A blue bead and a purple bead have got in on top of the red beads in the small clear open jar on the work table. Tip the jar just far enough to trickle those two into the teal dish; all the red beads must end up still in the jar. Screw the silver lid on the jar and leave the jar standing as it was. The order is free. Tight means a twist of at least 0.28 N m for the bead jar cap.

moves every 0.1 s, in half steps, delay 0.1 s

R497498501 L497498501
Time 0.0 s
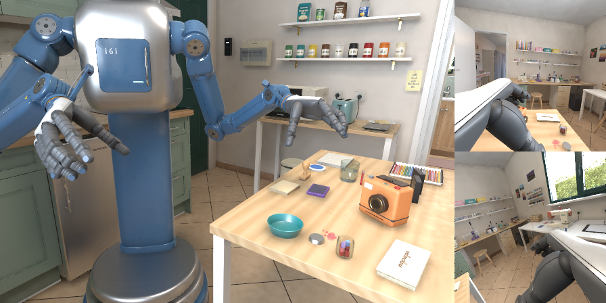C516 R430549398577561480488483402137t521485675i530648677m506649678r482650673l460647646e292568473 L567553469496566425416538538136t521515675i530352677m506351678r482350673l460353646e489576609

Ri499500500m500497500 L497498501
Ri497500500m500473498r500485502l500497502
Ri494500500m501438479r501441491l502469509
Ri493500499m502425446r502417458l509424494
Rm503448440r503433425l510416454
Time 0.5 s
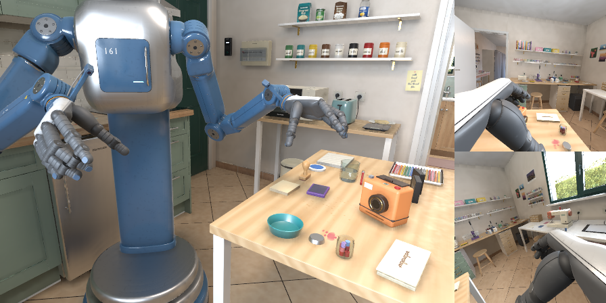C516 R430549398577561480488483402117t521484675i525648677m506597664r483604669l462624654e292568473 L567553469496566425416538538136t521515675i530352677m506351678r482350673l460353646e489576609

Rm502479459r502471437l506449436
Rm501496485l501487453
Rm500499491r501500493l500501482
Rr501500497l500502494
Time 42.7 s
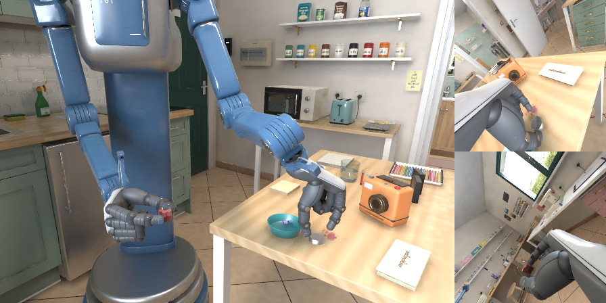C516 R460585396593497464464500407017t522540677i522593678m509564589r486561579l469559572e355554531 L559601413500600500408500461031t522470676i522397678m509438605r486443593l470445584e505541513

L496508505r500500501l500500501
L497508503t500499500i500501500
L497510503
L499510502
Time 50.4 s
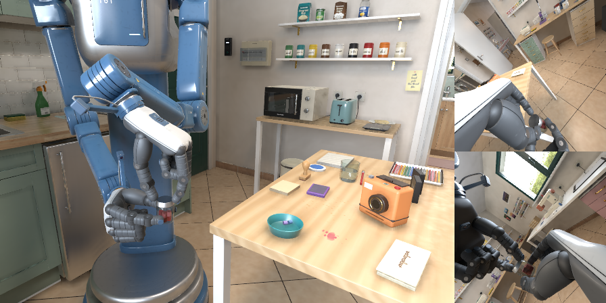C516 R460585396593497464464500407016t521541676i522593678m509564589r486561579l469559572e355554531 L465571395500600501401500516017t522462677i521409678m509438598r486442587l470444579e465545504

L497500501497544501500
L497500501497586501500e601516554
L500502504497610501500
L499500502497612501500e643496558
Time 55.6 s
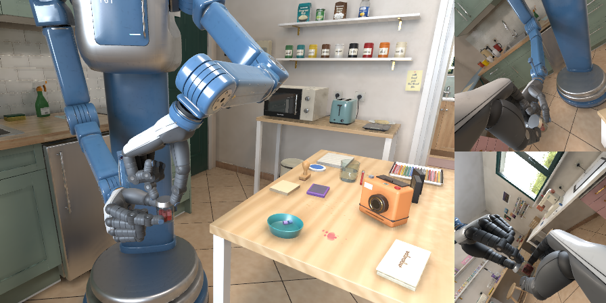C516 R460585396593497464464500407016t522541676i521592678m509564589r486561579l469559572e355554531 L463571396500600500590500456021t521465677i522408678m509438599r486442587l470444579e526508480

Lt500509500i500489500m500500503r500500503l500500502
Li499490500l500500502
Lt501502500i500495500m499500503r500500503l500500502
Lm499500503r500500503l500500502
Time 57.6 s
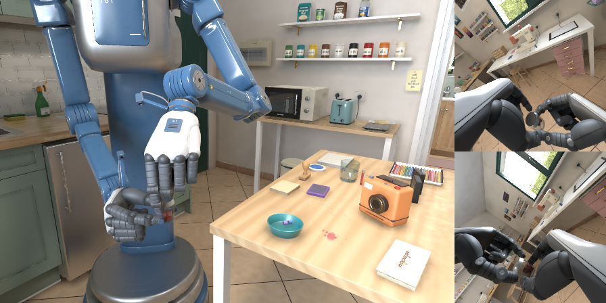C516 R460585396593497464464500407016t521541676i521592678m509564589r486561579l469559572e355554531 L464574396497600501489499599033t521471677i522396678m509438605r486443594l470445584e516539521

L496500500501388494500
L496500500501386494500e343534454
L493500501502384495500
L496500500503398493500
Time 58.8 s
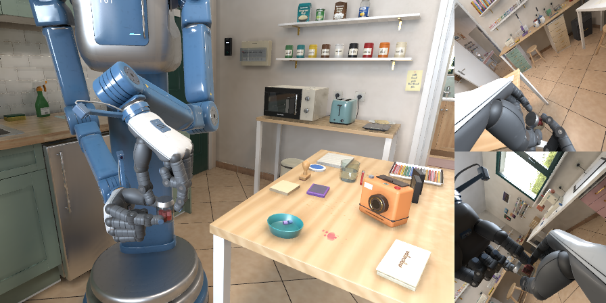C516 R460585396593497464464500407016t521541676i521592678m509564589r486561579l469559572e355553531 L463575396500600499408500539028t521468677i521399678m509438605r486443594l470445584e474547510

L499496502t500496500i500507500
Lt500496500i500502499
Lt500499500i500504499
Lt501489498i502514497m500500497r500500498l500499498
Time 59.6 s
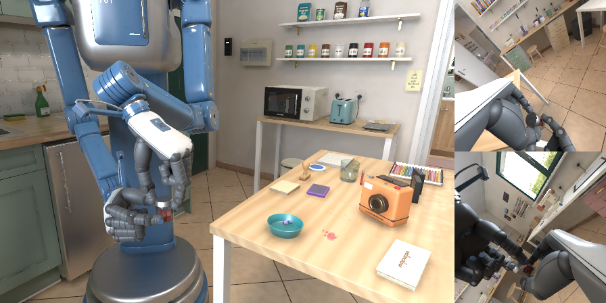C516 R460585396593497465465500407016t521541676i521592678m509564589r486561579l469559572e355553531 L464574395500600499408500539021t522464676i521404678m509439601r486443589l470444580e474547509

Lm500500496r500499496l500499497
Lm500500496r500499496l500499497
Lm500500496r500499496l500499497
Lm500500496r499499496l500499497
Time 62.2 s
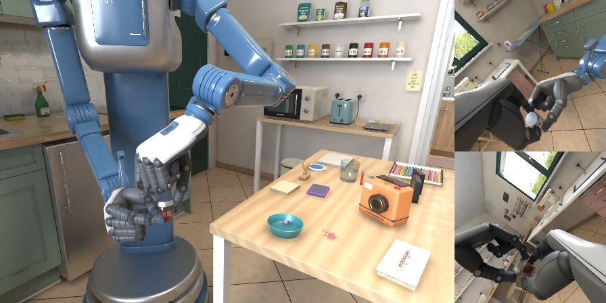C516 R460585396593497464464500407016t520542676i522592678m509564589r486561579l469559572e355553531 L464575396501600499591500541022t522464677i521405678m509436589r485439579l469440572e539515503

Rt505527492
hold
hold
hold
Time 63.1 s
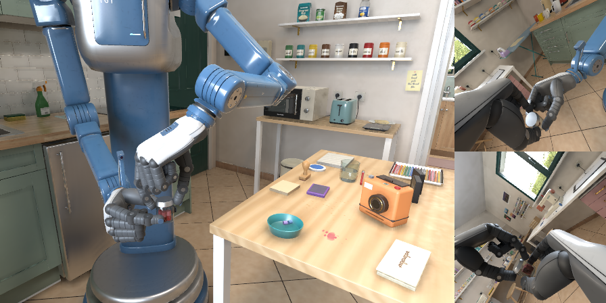C516 R460585396593497464464500407016t521542676i522592678m509564589r486561579l469559572e355554531 L464575396500600500592500539022t521464676i521405678m509436589r485439579l469440572e538515502

L497498501500530500500
L500498500500558500500
Rt505528491 L499498497500566500500
L499498497500556500500
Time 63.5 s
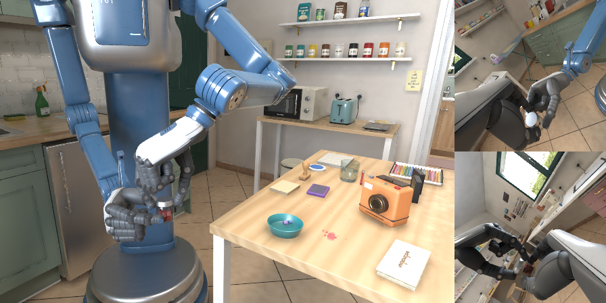C516 R460585396593497464464500407016t521541676i522592678m509564589r486561579l469559572e355553531 L464575396500600500599500515022t522463676i521405678m509436589r485439579l469440572e536513495

L497498501502546501500
L497496501502540501500
L497496501501534498500t496474492i505528492
L497498501501526498500
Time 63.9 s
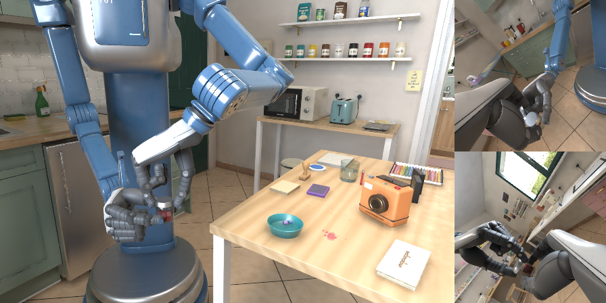C516 R460585396593497464464500407016t521541676i522592678m509564589r486561579l469559572e356553531 L464575395499600500599501485021t525463676i521405678m509436589r485439579l469440572e532510487

L497498501501516498500
Lt494474492i505528491
hold
hold
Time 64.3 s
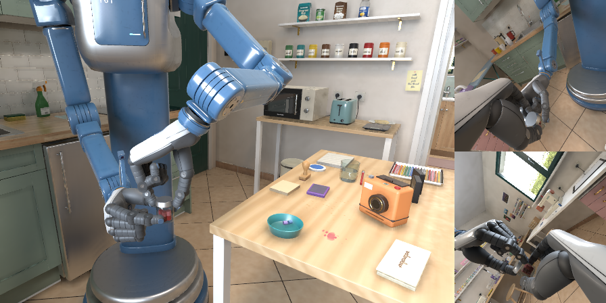C516 R460585396593497463463500407016t522541677i522592678m509564589r486561579l469559572e356553532 L464575395500600500597500477020t525462676i521405678m509436589r485439579l469440572e531510485

L498498504500510500500t493475492
L497498503500518500500
L497498501500522500500
L497498501500522500500
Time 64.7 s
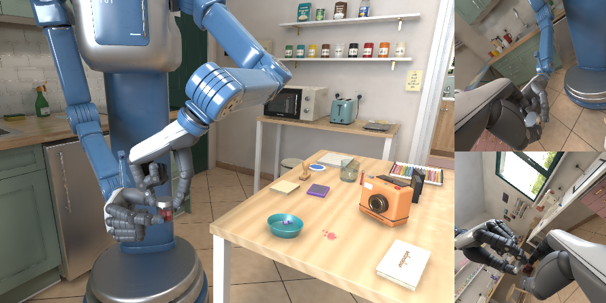C516 R460585396593497463463500407016t522541677i522592678m509564589r486561579l469559572e356553532 L464574395500600500595500469020t525462676i521405678m509436589r485439579l469440572e529509483

Lt492475493i505529491
hold
hold
Lt491475492
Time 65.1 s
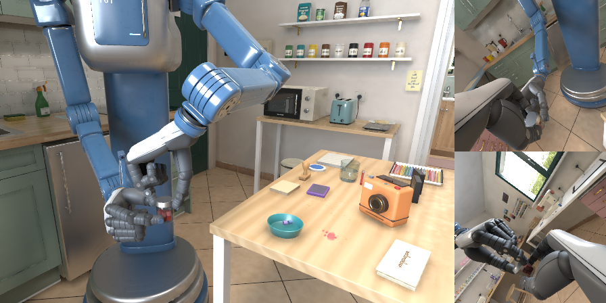C516 R460585396593497463463500407016t522540677i522591678m509564589r486561579l469559572e356553532 L464574395500600500593500464020t525462676i521405678m509436589r485439579l469440572e529508482

L497498501500504500500
Rt502515496i501487496
Rt499500500i500499500
Rt499500500i500501500
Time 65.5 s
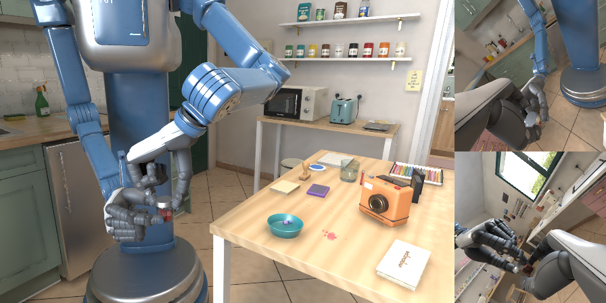C516 R460585396593497463463500407018t522539677i521592678m509564589r486561579l469559572e356553532 L464575395500600500593500463020t522462676i521405678m509436589r485439579l469440572e528508481

Rt500500499
Ri501500500
Rt500499500 Lt503474493
Rt500495500i501503500m500500501r500500501l500500501
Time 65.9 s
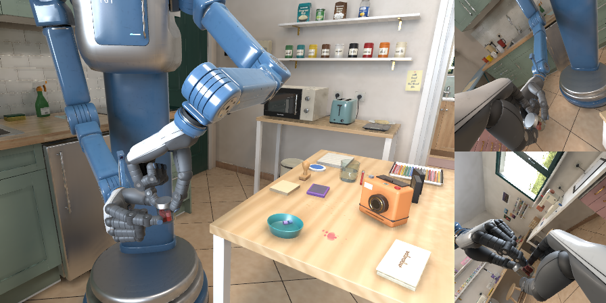C516 R460585396593497464464500407020t522538676i522595678m509564589r486561579l469559572e356553531 L464575395500600500593500463021t514463675i522406678m509436589r485439579l469440572e528508481

Rt499491500i500507499m500499507r500499502l500499502 Lt506474493i504527491
Rt499493500i499509499m500499508r500497508l501497507
Rt499497500i499507500m500500508r500498505l501498505
Ri499501500m500500508r500498509l502497505
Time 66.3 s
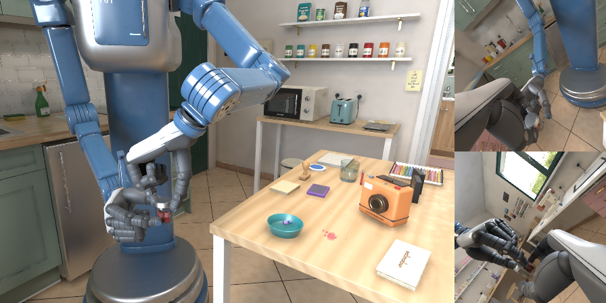C516 R460585396593497464464500407032t521530677i522604677m509563596r486559585l469557577e355553531 L464575395500600500593500462021t515463675i523406678m509436589r485439579l469440572e528508481

Ri500498500m500499507r500499507l501498504 Lt506474493
R487498505i500497500m500500503r500499506 L498496504500486500500
R467498514m500500502l500500502e468504503 L498496504501460498500
R448500523m500499502l500501502e444506508 L498496504501434498500t506473493
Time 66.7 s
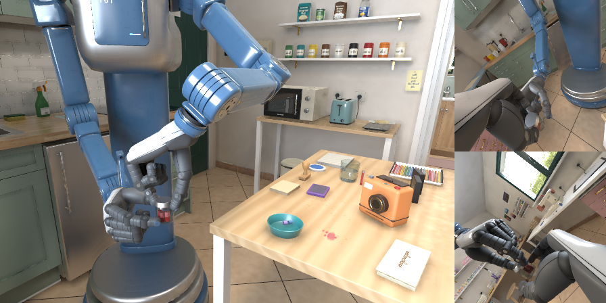C516 R457585397593497464464500407031t521530677i521603678m509563603r486557593l470554582e353554532 L464575395500600500596500473021t517463676i523406678m509436589r485439579l469440572e530509484

R438500527m500499502r500500501e432506509 L497494503500416500500
R434500525l501501502e433504512 L498492504497408501500
R430498523e435500512 L498494504497410501500
R428496518 L499494502497416501500
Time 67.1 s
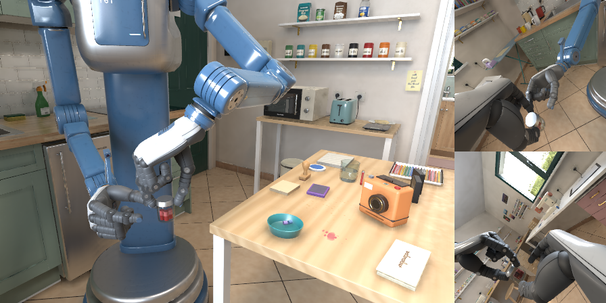C516 R445585402593497464464500407031t521530677i521602678m509562605r486557594l470556584e339555536 L464574396501600502595499532021t519463676i523406678m509436589r485439579l469440572e538514499

R427496516 L497494501497420501500t505473493i502526492e505532566
R424496512 L496496500497420501500e476558568
R423494509 L497496503496420500500e457570566
R422492509 L497496503496418498500
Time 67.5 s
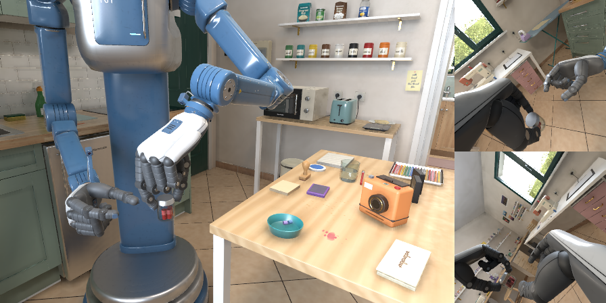C516 R430584404593497464464500407031t521530677i521602678m509562605r486557594l470556585e326553540 L464573395499600502563499577021t521463676i522406678m509436589r485439579l469440572e535523512

R418490507 L497494503497414497500
R415490503 L497494503499410497500
R412490504 L510496502499422497500
R411490504 L534500502499446497500
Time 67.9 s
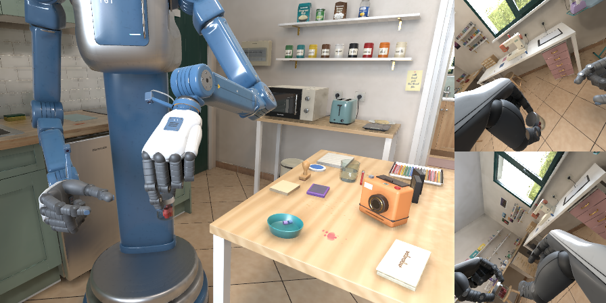C516 R415583405593497464464500407031t521530677i521602678m509562605r486557594l470556585e315552541 L464573396498600501516500599021t521463676i521406678m509436589r485439579l469440572e526533519

R415490503 L561504501500462496500
R427492502 L577508504500466496500
R451492502 L585508506500464496500
R477494503 L590508505501462498500
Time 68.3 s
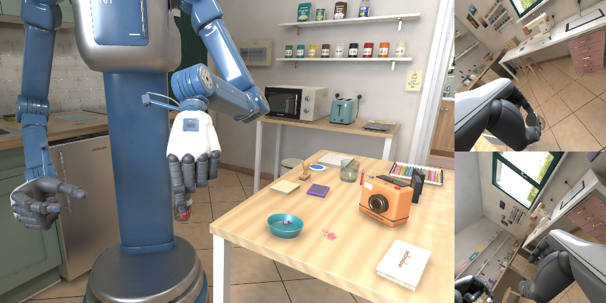C516 R398581405593497464464500407031t521530677i521602678m509562605r486557594l470556585e299547542 L479574396499600500484500599021t521463676i521406678m509436589r485439579l469440572e521537525

L591508504501460498500
R501498503 L591508504501460498500
L591510503501460498500
L592508506501460498500
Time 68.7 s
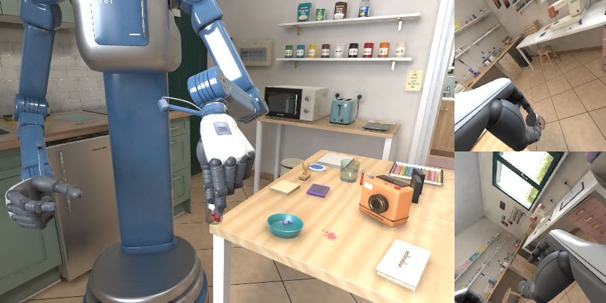C516 R398581406593497464464500407031t521530677i521602678m509562605r486557594l470556585e299547542 L497576396498600500458499591021t521463676i521406678m509436589r485439579l469440572e521538528

L590508505500460496500
L590508505502458496500e494500493
L589508503501458498500e497500488
L591506503501460498500
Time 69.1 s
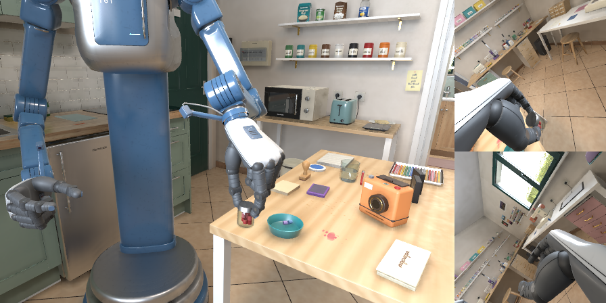C516 R398581406593497464464500407031t521530677i521602678m509561605r486557594l470556585e299546542 L513578397498600500437499577021t521463676i521406678m509436589r485439579l469440572e520539529

L588508504502460496500
L588508504502460496500
L589508503501460498500
L589510503499460497500
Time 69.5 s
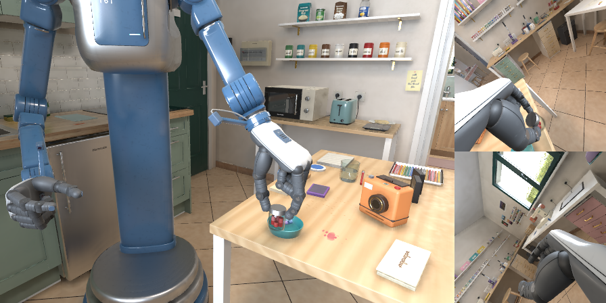C516 R398581406593497464464500407031t521530677i521602678m509562605r486557594l470556585e299547542 L533580397498600500416499555021t521463676i521406678m509436589r485439579l469440572e518539526

L588510504500460496500e496492470
L588512504502460496500e499490464
L589510503501460498500e498488460
L588514504501460498500e497490457
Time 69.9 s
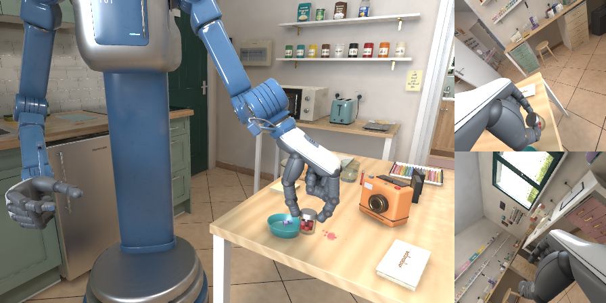C516 R398581406593497464464500407031t521530677i521602678m509562605r486557594l470556585e299546542 L551583398499600500404499529021t521463676i521406678m509436589r485439579l469440572e518538520

L583518505501460498500e496488454
L582522504502462496500e497486453
L565530503502466496500e494486455
L544540504500474496500
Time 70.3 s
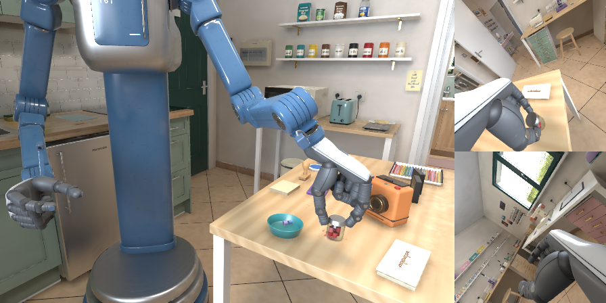C516 R398581406593497464464500407031t521530677i521602678m509562605r486557594l470556585e299547542 L568588398499600500400499504021t521463676i521406678m509436589r485439579l469440572e518535512

L523546504499484497500
L512542503
L504528502
hold
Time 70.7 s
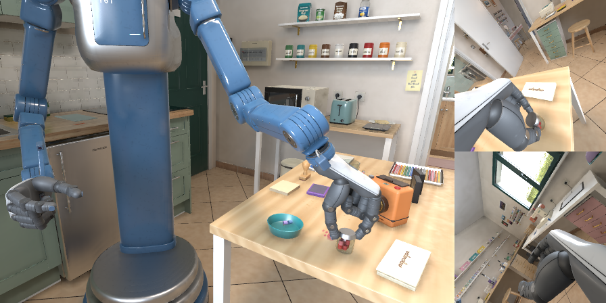C516 R398581406593497464464500407031t521530677i521602678m509561605r486557594l470556585e299547542 L572596398499600500400499496021t521463676i521406678m509436589r485439579l469440572e516535510

hold
hold
hold
hold
hold
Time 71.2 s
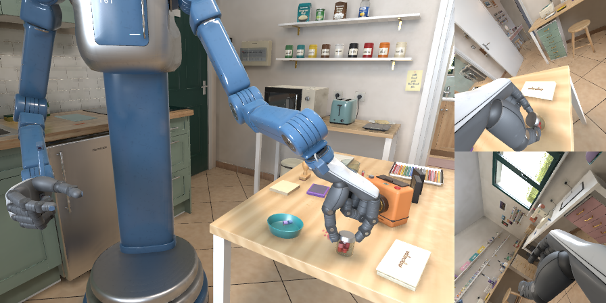C516 R398581406593497464464500407031t521530677i521602678m509562605r486557594l470556585e299547542 L572597398500600500400500497021t521463676i521406678m509436589r485439579l469440572e516535510

L501496503
hold
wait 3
L497498501
L497502501
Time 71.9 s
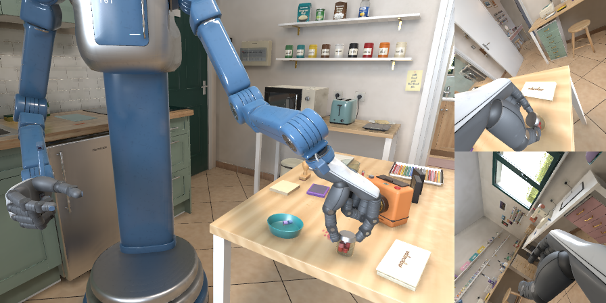C516 R398581406593497464464500407031t521530677i521602678m509562605r486557594l470556585e299547542 L572597399500600500400500497021t521463676i521406678m509436589r485439579l469440572e516535510

L499504502
L499504502
L499502502
L497502501
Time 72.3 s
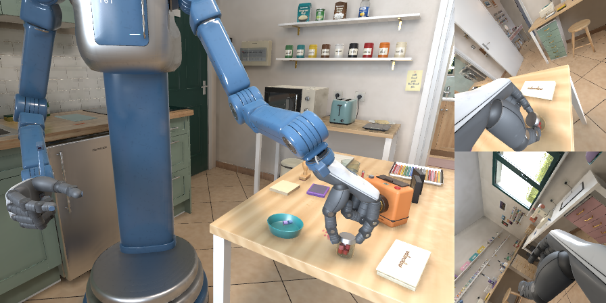C516 R398581406593497464464500407031t521530677i521602678m509562605r486557594l470556585e299547542 L572599398500600500400500497021t521463676i521406678m509436589r485439579l469440572e516535510

L497504503
L497506503
L499496502
hold
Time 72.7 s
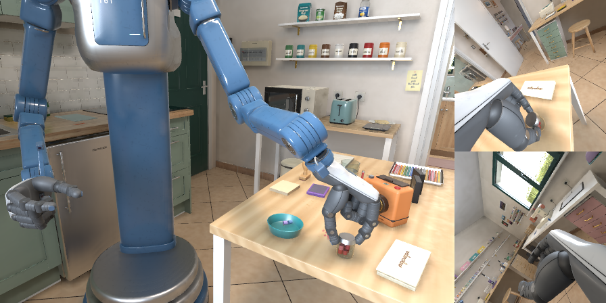C516 R398581406593497464464500407031t521530677i521602678m509562605r486557594l470556585e299547542 L572599398500600499400500497021t521463676i521406678m509436589r485439579l469440572e516535510

hold
hold
hold
hold
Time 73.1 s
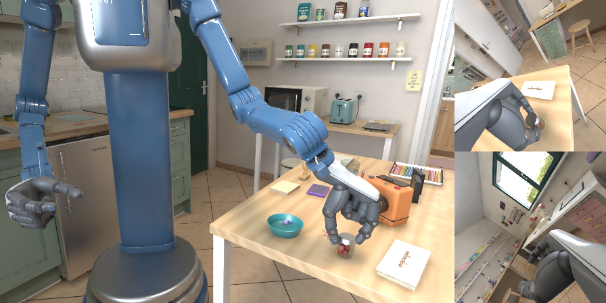C516 R398581406593497464464500407031t521530677i521602678m509562605r486557594l470556585e299547542 L572599398500600500400500497021t521463676i521406678m509436589r485439579l469440572e516535510

Lt501485496i502515496
Lt500499500i500501500
Lt500501500i500499500
L497498503
Lt500500499i500499500
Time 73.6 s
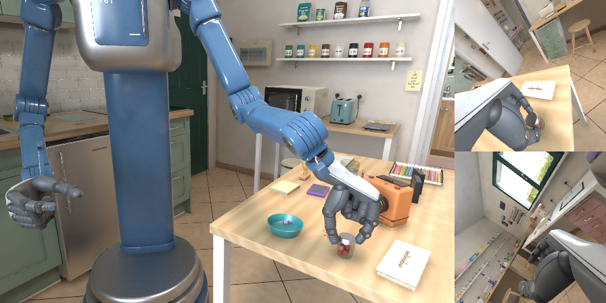C516 R398581406593497464464500407031t521530677i521602678m509561605r486557594l470556585e299547542 L572599398500600500400500497024t521465676i521404678m509436589r485439579l469440572e516535510

hold
Lt500504500i500496500
Lt500509501i500491500m500502507r500500504l501503504
Lt500509501i500490500m500501508r500502505l500502504
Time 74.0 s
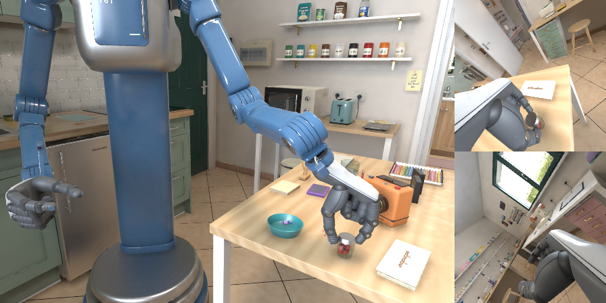C516 R398581406593497464464500407031t521530677i521602678m509562605r486557594l470556585e299547542 L572599399500600500400500497026t521467676i521402678m509436589r485439579l469440572e516535510

Lt500504501i500495500m500500508r500503510l500501506
Lm500500508r500501506l501501503
Lt500499500m500501507r500500505l501500502
L499486502m500501505r500500503l502502504
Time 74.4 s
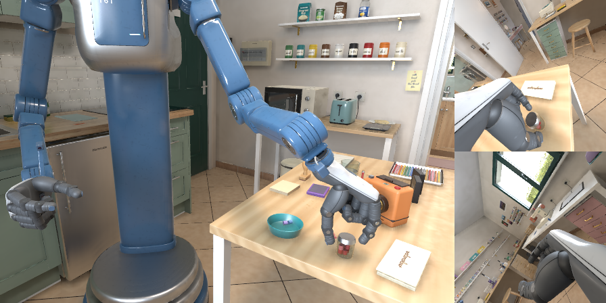C516 R398581406593497464464500407031t521530677i521602678m509562605r486557594l470556585e299547542 L572599399500600500400500497037t521474677i521393678m509438601r485442589l469443579e515535510

L499468502m500500503r500500503l501502504
L498446504498502499500r500500503l501502504
L494428508497506497500r500501502l500500503
L490420517494514493500
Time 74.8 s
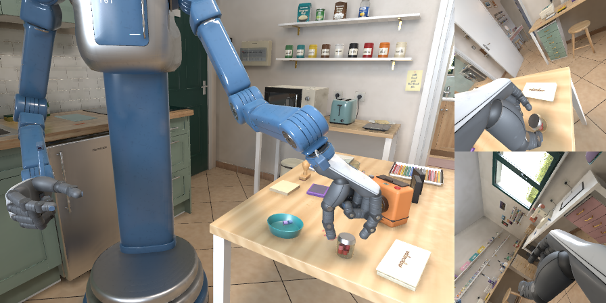C516 R398581406593497464464500407031t521530677i521602678m509562605r486557594l470556585e299547542 L572592399500600499400500498036t521473677i521393678m509438605r486442593l470445583e517535512

L484422526491522487500
L479430532485530484500e531508586
L478434534484532482500e536504595
L478440534485532484500
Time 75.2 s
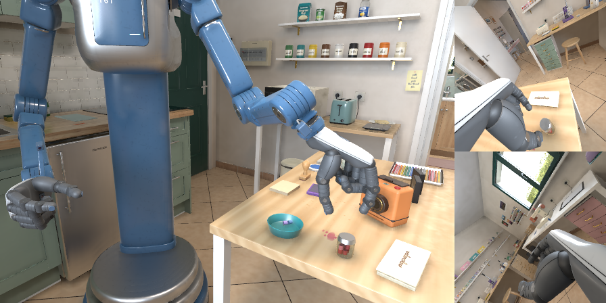C516 R398581406593497465465500407031t521530677i521602678m509562605r486557594l470556585e299546542 L569577403509599490401511513036t521473677i521393678m509438605r486443594l469445585e523537528

L478448530487530485500
L481452527486528487500
L483460523488524488500
L487470518492516494500
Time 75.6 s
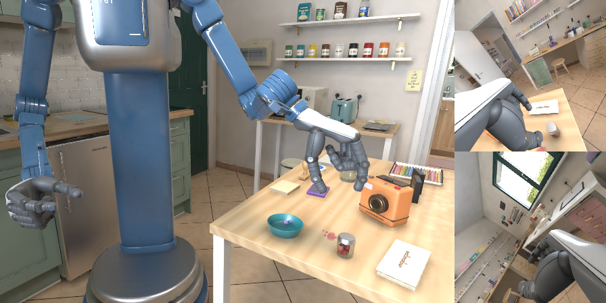C516 R398581406593497465464500407031t521530677i521602678m509562605r486557594l470556585e299547542 L566567407516597480407522530036t521473677i521393678m509438605r486443594l469445585e527536541

L491484509495508498500
hold
hold
hold
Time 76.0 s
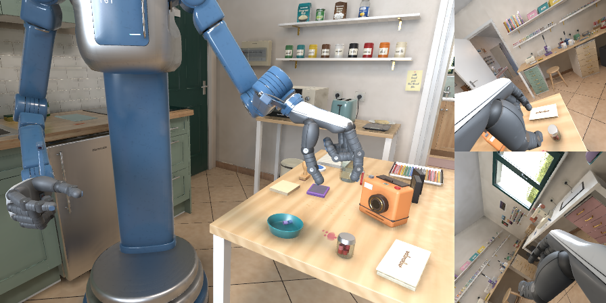C516 R398581406593497464464500407031t521530677i521602678m509562605r486557594l470556585e299547542 L564564409518595474410526535036t521473677i521393678m509438605r486443594l469445585e529536547

hold
hold
L498498504
hold
hold
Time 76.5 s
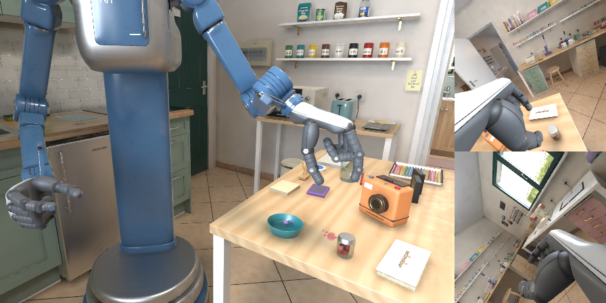C516 R398581406593497464464500407031t521530677i521602678m509562605r486557594l470556585e299547542 L564564409518595475410526535036t521473677i521393678m509438605r486443594l469445585e529536548

hold
hold
hold
hold
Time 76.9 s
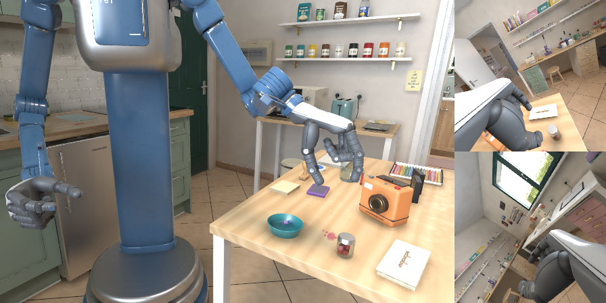C516 R398581406593497464464500407031t521530677i521602678m509562605r486557594l470556585e299547542 L565564409518595475410526535036t521473677i521393678m509438605r486443594l469445585e529536548

hold
hold
hold
hold
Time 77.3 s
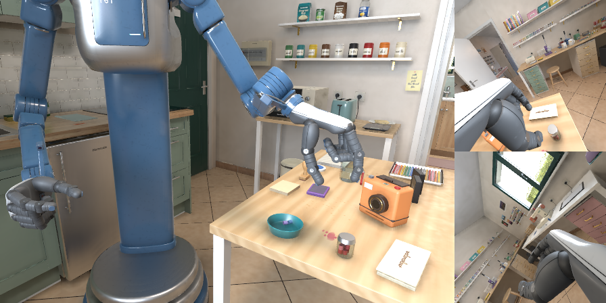C516 R398581406593497464464500407031t521530677i521602678m509562605r486557594l470556585e299547542 L565564409518595475410526535036t521473677i521393678m509438605r486443594l469445585e529536548

done
